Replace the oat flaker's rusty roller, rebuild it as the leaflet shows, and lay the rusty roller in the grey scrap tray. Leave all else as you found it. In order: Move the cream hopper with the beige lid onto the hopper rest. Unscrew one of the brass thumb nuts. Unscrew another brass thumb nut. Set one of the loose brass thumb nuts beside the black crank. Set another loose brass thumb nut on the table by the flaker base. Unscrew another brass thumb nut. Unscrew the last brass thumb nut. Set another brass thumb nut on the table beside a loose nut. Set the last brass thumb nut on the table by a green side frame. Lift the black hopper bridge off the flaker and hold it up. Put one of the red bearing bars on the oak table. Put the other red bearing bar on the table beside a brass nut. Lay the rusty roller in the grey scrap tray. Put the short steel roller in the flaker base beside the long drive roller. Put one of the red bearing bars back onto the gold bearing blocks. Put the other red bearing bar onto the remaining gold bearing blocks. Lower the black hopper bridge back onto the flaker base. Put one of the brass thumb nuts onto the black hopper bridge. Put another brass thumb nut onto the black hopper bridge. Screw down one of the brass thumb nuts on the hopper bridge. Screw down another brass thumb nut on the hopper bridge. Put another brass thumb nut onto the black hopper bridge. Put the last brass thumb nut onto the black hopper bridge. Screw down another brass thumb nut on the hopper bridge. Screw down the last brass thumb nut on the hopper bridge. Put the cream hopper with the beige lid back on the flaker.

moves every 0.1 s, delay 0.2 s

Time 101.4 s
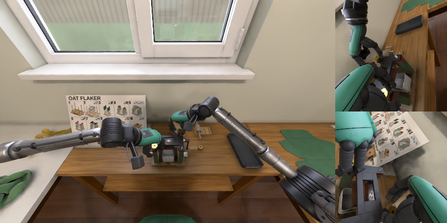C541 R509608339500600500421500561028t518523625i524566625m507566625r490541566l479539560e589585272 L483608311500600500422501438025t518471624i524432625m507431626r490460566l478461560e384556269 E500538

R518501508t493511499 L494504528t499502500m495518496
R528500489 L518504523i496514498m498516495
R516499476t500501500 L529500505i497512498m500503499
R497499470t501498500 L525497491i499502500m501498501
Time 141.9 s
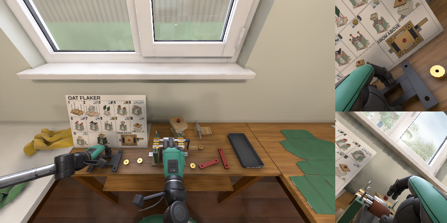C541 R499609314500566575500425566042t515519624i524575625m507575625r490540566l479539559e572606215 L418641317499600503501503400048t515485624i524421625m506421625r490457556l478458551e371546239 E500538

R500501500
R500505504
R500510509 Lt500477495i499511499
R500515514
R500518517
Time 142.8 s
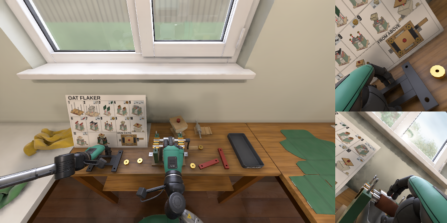C541 R499617321500566575499425566042t515519624i524575625m507575625r490540566l479539559e571607219 L418642317499600503501503400048t514485624i524421626m506421625r490457556l478458551e372546239 E500538

hold
Rm499501501
hold
hold
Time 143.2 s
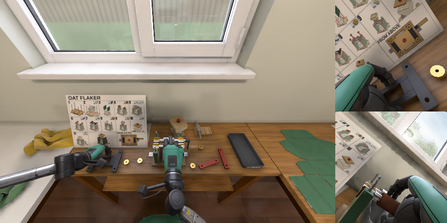C541 R499618323499566575500425566041t515519624i524575625m507575625r490540566l479539559e570608220 L418641318499600503501503400048t514485624i524421626m506421625r490457556l478458551e372547239 E500538

hold
hold
hold
hold
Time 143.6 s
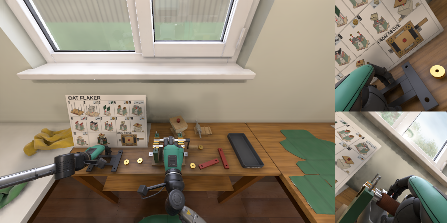C541 R499618322499566575499425566042t515519624i524575625m506575625r490540566l479539559e570608220 L418642318499600503501503400048t514485624i524421626m506421625r490457556l478458551e372547239 E500538

Rt500503500i500498500m500497500 Lt502477495
Rt500504500i500496500m500495500
hold
Rt500504500i500496500m500495500
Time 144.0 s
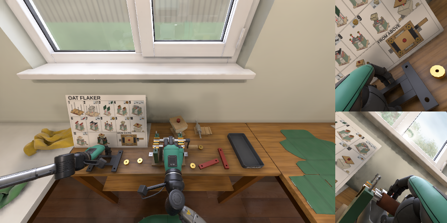C541 R499618322499566575499425566039t515520624i524574625m506574625r490540566l479539559e571608220 L418642318499600503501503400048t514485624i524421626m506421625r490457556l478458551e372547239 E500538

Ri500496500m500495500
Rt500503500m501500500
Rt500503500i500501500
Rt500503500
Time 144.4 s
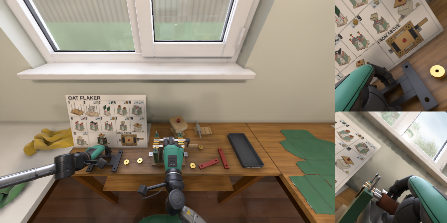C541 R499618323499565576500424565031t515524624i524570625m506570626r490540566l479539559e570608220 L418642318499600503501503400048t514485624i524421626m506421625r490457556l478458551e372547239 E500538

Rt500503500m500501500
Rt500503500
Rt500503500
Rt500499500m500499500
Rt501510497i499494499m500493498r500500499l500500499
Rt502522493i499488498m499488496r500500497l500500497 Lt503477495
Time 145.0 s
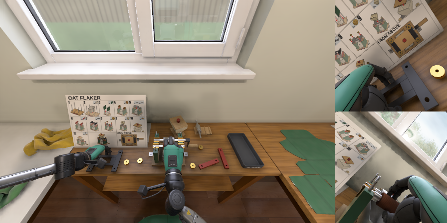C541 R499618322499566576499424566029t515528624i524572625m507571625r490540566l479539559e571608220 L418641318499600503501503400048t514485624i524421626m506421625r490457556l478458551e372547239 E500538

R500500501t503529489i498485496m499485494
R500495500r500500497
R499488501t503528489i499486496m499485495r500500497l501501498
R499480501l501501498
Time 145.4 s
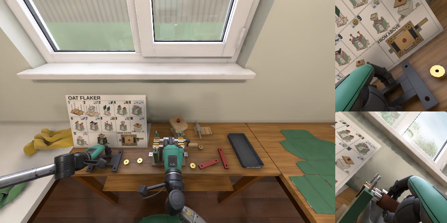C541 R499618322499566575499425566025t515530624i523570625m506569625r490540563l479539557e571607220 L418642318499600503501503400048t515485624i524421626m506421625r490457556l478458551e372547239 E500538

R501474501500499500500r500500497l501501498
R509468507497495498500t503529488m500487495r500500497l500500498
R519465515494490496500e522496516
R533468518492487494500r500501497l500500498e542489524
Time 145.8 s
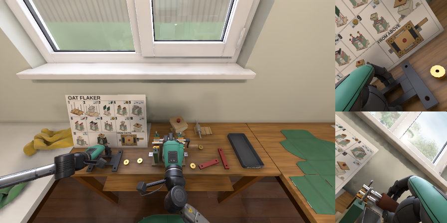C541 R500610323499567575498425567025t515529624i524569625m506568625r490540560l479540554e570608220 L418642317499600503501503400048t515485624i524421626m506421625r490457556l478458551e372546239 E500538

R545475518491486494500e559478527
R552482515491485494500e571463525
R554487512491485494500r500501499l500501499e576447521
R555492510491486494500e573432515
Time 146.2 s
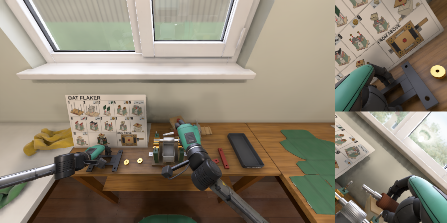C541 R514599330492575565479435573025t516529624i524569625m506568625r490541557l479540552e586603228 L418642317499600503501503400048t515485624i524421626m506421625r490457556l478458551e372546238 E500538

R555496509490486494500e565419509
R555500509490486494500t502529489r499502499e553408506
R552501508491487494500e537407506
R542502506493490495500 Lt500477495
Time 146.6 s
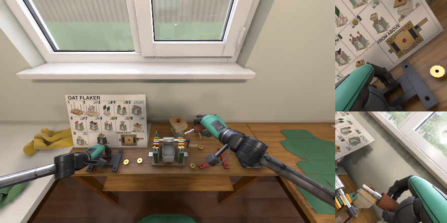C541 R537598334487585552456448574025t516529624i524569625m506569625r490542556l478541551e616575235 L418641317499600503501503400048t515485624i524421626m506421625r490457556l478458551e371546239 E500538

R531502504494493496500
R526503502495494497500
R525502502496494497500
R525503502496494497500
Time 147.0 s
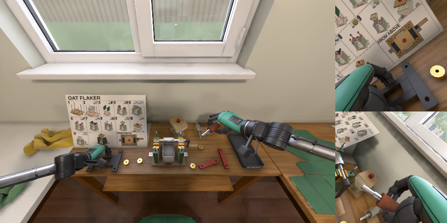C541 R553600336486590541442459571025t515529624i524569625m506569625r490543556l478542551e627546237 L418642317499600503501503400048t515485624i524421626m506421625r490457556l478458551e371546239 E500538

R524504502496494497500
R524504502496494497500
R523504502495494497500
R524504502495493497500
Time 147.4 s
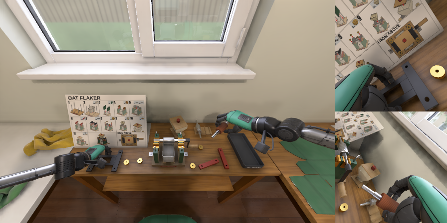C541 R564602337487593534435466567025t515529624i524569625m506569625r490543556l478542551e627538236 L418642317499600503501503400048t514485624i524421626m506421625r490457556l478458551e371547239 E500538

R534509501494490496500
R545514501492487495500
R549518500491485494500
R549522499491485493500e495531511
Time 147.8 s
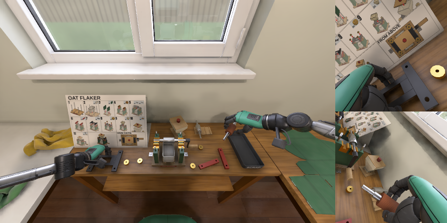C541 R577607337489596525425475561025t515529624i524569625m506569625r490543556l478542551e627539237 L418642317499600503501503400048t514485624i524421626m506421625r490457556l478458551e372547239 E500538

R546527496490486493500e492533516
R540532493490486493500e490532519
R529536489490486493500e489528519
R519536488492488494500e490522517
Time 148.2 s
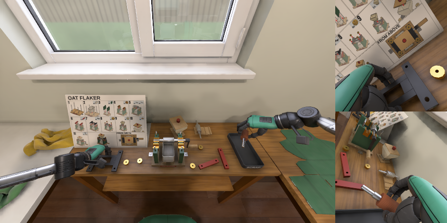C541 R597617336494599510412490546025t515529624i524569625m506569625r490543556l478542551e625552241 L418641317499600503501503400048t514485624i524421626m506421625r490457556l478458551e371547239 E500538

R509527492495493496500
R503516496
R500506499
hold
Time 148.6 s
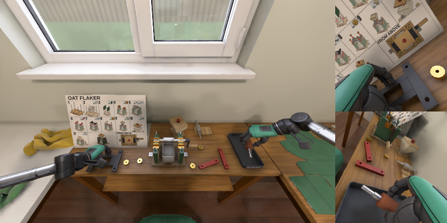C541 R604631332499600500406499533025t515529624i524569625m506569625r490543556l478542551e621561247 L418642317499600503501503400048t514485624i524421626m506421625r490457556l478458551e371546239 E500538

hold
hold
R500505498
R499512497
R499516498 Lt502477496
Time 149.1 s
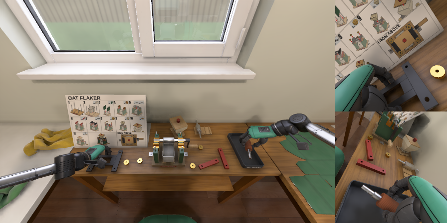C541 R604632333500600500406500533025t515529624i524569625m506569625r490543556l478542551e620562248 L418642317499600503501503400048t514485624i524421626m506421625r490457556l478458551e371547239 E500538

R500514499
R500513499
R499511499
R500506500
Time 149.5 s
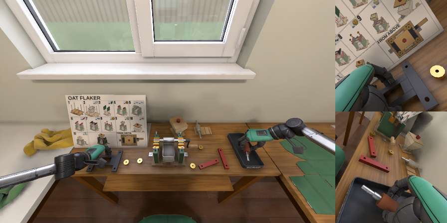C541 R604638332500600500406500533025t515529624i524569625m506569625r490543556l478542551e619565248 L418642317499600503501503400048t515485624i524421626m506421625r490457556l478458551e371547239 E500538

hold
hold
hold
R500499499t501515496i499493499m500493498
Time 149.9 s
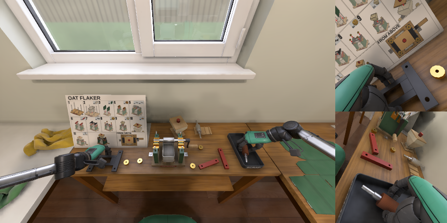C541 R604641332500600500406500533025t515529624i524569625m506569625r490543556l478542551e618567249 L418642317499600503501503400048t515485624i524421626m506421625r490457556l478458551e371547239 E500538

R500498499t500499500i500499500m500499500
Ri500501500m500501500
R500496500t500499500i500502500m500502500
R499493500t500499500i500503500m500502500
R499488500t500498500i500503500m500503500
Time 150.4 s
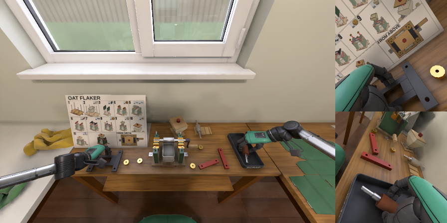C541 R604641332500600500406500533029t515526624i524570625m506570625r490543556l478542551e618567249 L418642317499600503501503400048t515485624i524421626m506421625r490457556l478458551e371547239 E500538

R500481500i500502500
R499476500t500496500i500499500m500500499r500499502l500499502
R492472505500498500500t500496500m500499500r500498504
R484470511500496500500i500499500r500499503l501498505
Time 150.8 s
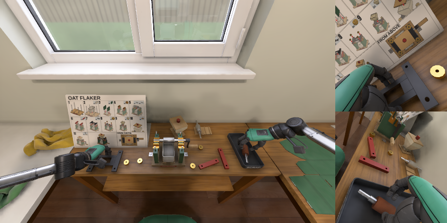C541 R604635332500600500406500533033t515525624i524573625m506573625r490543556l478541551e620564248 L418642317499600503501503400048t515485624i524421626m506421625r490457556l478458551e372547239 E500538

R472474518499494500500r500499506l501499503
R463481524499493499500
R457487528500493499500r500500504l500500502e484510531
R456491529500493499500r500500502
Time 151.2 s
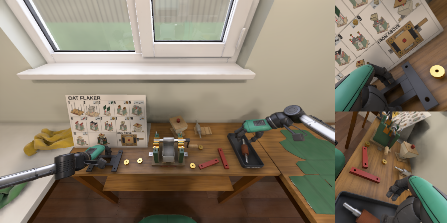C541 R595624338500600500404500527036t515521624i524572625m506572625r490541561l479540556e619563251 L418642318499600503501503400048t515485624i524421626m506421625r490457556l478458551e371547239 E500538

R457495528500494500500r500500502l500500502
R457497528500494500500l500500502
R456500528500493499500
R456502529500493499500r500499501
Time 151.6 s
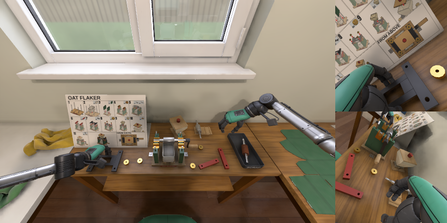C541 R577620349501600500402502518036t515521624i524572625m506572625r490541565l478539558e611567265 L418641317499600503501503400048t515485624i524421626m506421625r490457556l478458551e372546239 E500538

R456505528500493499500l501500501
R457507528501494500500
R462513525501494500500
R469517521501495499500
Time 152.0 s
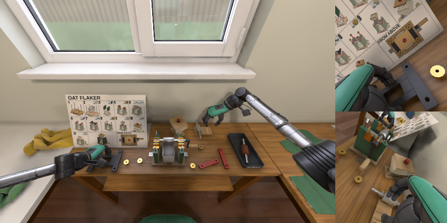C541 R558621362503600499400503507036t515521624i524572625m506572625r490540566l478539559e596569280 L418641317499600503501503400048t515485624i524421626m506421625r490457556l478458551e372546239 E500538

R482517512501497499500
R494514504
R501509499
R501503499500500500500
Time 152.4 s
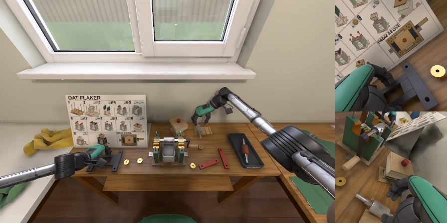C541 R548628369504600500400504501036t515521624i524572625m506572625r490540566l479539559e581568290 L418642317499600503501503400048t515485624i524421626m506421625r490457556l478458551e372546239 E500538

hold
hold
R500506500t500497500i500503500m500503500
R501512500
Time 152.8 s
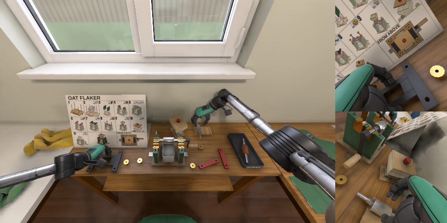C541 R548629369504600500400504501036t515521624i524572625m506572625r490540566l479539559e579568291 L418641317499600503501503400048t515485624i524421626m506421625r490457556l478458551e371546239 E500538

R501517500i500503500m500503500
R500519501
R499518501
R499513500
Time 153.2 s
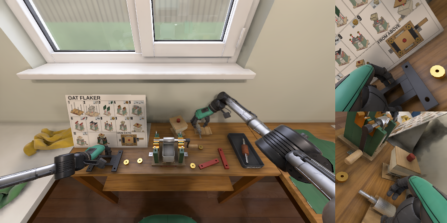C541 R548635369503600500400503501041t515519624i524575625m506575625r490540566l479539559e577569291 L418641317499600503501503400048t515485624i524421626m506421625r490457556l478458551e371546239 E500538

R500507500
hold
hold
hold
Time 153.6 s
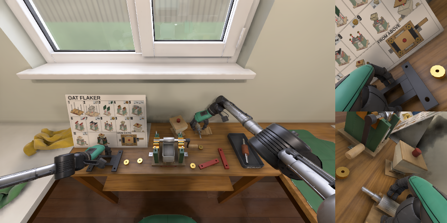C541 R548640369503600500400503501042t515518624i524575625m506575626r490540566l479539559e573569293 L418641317499600503501503400048t515485624i524421626m506421625r490457556l478458551e372546239 E500538

Rt500506500i500496500m500495500
hold
Ri500496500m500495500
Rt500504500i500496500m500494500
Rt500504500i500496500m500494500
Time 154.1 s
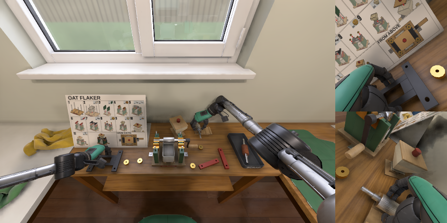C541 R548640369504600500400504501033t515523624i524572625m506571626r490540566l479539559e573569293 L418641317499600503501503400048t515485624i524421626m506421625r490457556l478458551e372546239 E500538

Rt500504500i500496500m500499499
Rt500499500i500496500m500501499
Rt500506499i499498500m500495499
Rt502518495i499493498m499489497r500501498l500500498
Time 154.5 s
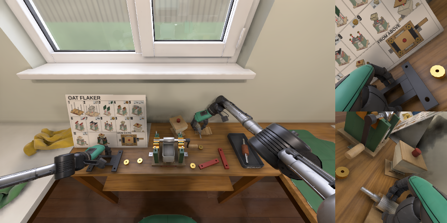C541 R548640369504600500400504501028t515525625i524568625m507569626r490540566l479539559e573569293 L418641317499600503501503400048t515485624i524421626m506421625r490457556l478458551e372546239 E500538

Rt503530490i498488496m499484495r500500497
Rt503531488i498486495m499484493r500500497l501500497
Rt503531488i498486495m499483493r500500497e503497501
Ri498486496r500500497l501501498
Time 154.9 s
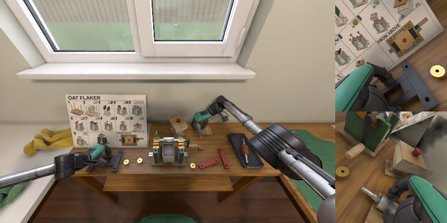C541 R548640369504600500400504501025t515527624i524567625m506567625r490540564l479539558e573569293 L418641317499600503501503400048t515485624i524421626m506421625r490457556l478458551e372546239 E500538

R500496500r500500497l500500498
R500485500r500500497l500500498
R501474500501502501500
R503466496504507504500r500501497l500501498e541503480
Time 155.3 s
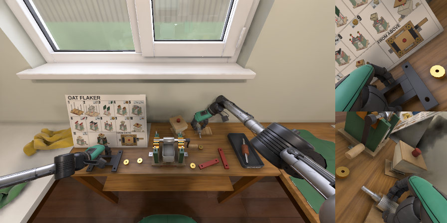C541 R548639369504600500400504501025t515527624i523567625m505567625r490540561l479540555e574568293 L418641317499600503501503400048t515485624i524421626m506421625r490457556l478458551e372546239 E500538

R505464492506513506500e551505470
R504464488507515507500e549505465
R500464485508516508500r500501498l500501498e544503464
R496465483508516508500e539500463
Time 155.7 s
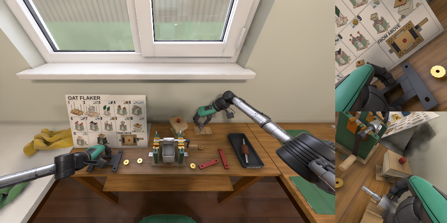C541 R549626367499600506401498514025t515528624i523568625m505567625r490541558l478541553e589569285 L418642317499600503501503400048t515485624i524421626m506421625r490457556l478458551e372546239 E500538

R492467481508516508500e535496464
R488470478508516508500t502530489r499502499
R486472476508516509500
R483476475508516508500
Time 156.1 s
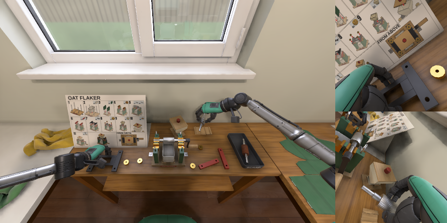C541 R547612360490598519408484536025t515527624i523567625m505567625r490541556l478542551e606569270 L418642317499600503501503400048t515485624i524421626m506421625r490457556l478458551e372546239 E500538

R481479474508516508500
R477483473507515508500
R475486472507515508500
R473489472508515508500
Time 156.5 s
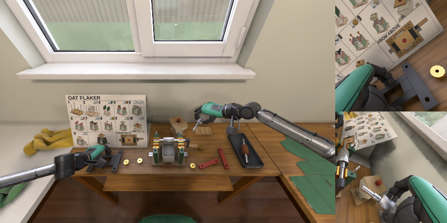C541 R540603350486593534422468554025t515527624i523567625m505566625r490543556l478542551e616565257 L418641317499600503501503400048t515485624i524421626m506421625r490457556l478458551e371546239 E500538

R472491472508516508500t501530488e491531478
R472494473508516508500
R472497474508517508500
R471500475508517507500
